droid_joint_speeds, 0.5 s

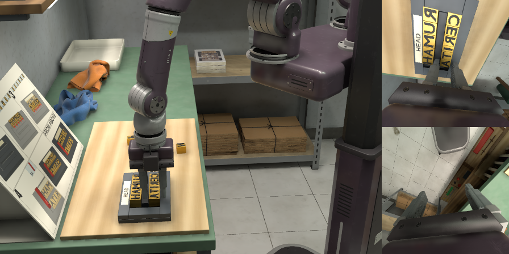R joints -15 7 33 119 0 22 15, 330 -115 200, 0 0 -100, 0 100 0, 94. L joints 86 42 31 90 -1 16 54, 83 569 60, 0 0 -100, -65 -76 0, 31. Torso joints 801. Base. Camera -659 1137 675, 66 -61 -44, -69 -73 -2

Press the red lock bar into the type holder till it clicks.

[0.00, 0.00, 0.00, 0.00, 0.00, 0.00, 0.00, 0.00, -0.46, -0.31, 0.13, 0.36, -0.03, -0.17, -0.24, 0.16, 0.000, 0.000, 0.000, 0.000]
